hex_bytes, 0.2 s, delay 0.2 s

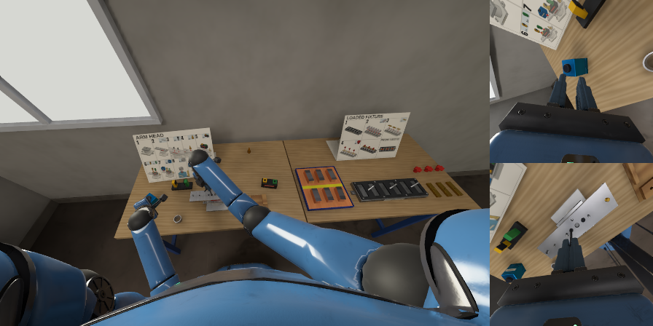R -178 718 391, 0 100 -1, 88 0 -47, 4. L -459 746 315, -40 71 58, 42 71 -57, 22. Base. Camera 889, 0 80 60, 100 0 0

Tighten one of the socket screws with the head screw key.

7FC80282E7FB7FF6A4FFF800800800800800800C2C800800800
